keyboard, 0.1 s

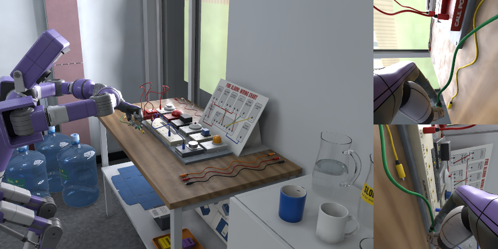R -240 671 1711, 35 63 -70, 90 -2 43, 1, tips 15 36 124, 16 58 125, 7 45 64, -10 43 57. L -435 671 2084, -33 63 71, -88 7 -47, 0, tips 15 -37 124, 16 -59 125, 7 -45 64, -10 -42 57. Base. Camera 1552, 0 36 93, 100 -1 0

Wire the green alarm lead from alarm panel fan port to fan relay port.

R> d3 r11 w1 i4 j1 x1 L> d3 r11 s6 k3 q1 l3 x1
